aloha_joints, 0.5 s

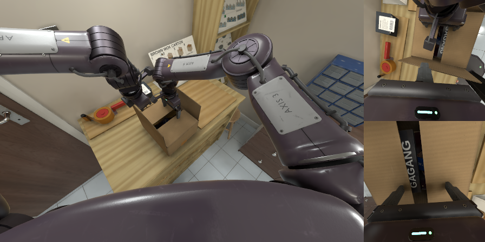R joints 101 -5 -128 60 -60 28 32, 570 7 942, 0 0 -100, 80 60 0, 110. L joints 124 34 -116 116 -71 5 121, 488 128 1090, 30 3 -95, -71 -66 -24, 0. Torso joints 791. Base. Head -6 56. Camera 126 -8 1490, 55 -6 -83, -10 -99 0
[2.165, 0.590, -2.021, 2.019, -1.236, 0.085, 2.108, 0.00, 1.759, -0.096, -2.236, 1.041, -1.042, 0.488, 0.562, 1.00, 0.791, 0.000, 0.000, 0.000, -0.103, 0.977]

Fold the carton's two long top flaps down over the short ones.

[2.134, 0.634, -2.055, 2.283, -1.185, 0.001, 2.069, 0.00, 1.749, -0.100, -2.243, 1.029, -1.038, 0.488, 0.558, 1.00, 0.792, 0.000, 0.000, 0.000, -0.105, 0.977]
